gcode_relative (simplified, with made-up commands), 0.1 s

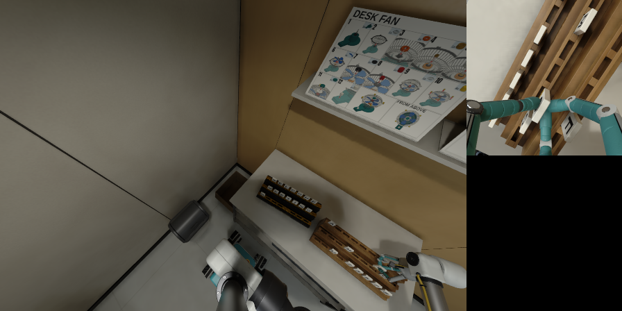R 513 -543 145, 1 0 -100, 100 1 1, 3, tips 0 -11 198, 4 5 197, -4 5 197. Base. Camera 34 35 1127, 41 38 -83, 67 -74 -1

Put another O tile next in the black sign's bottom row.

G91 G1 X-1.7 Y24.5 Z5.0 A-0.2 B0.1 C0.5 S39.9
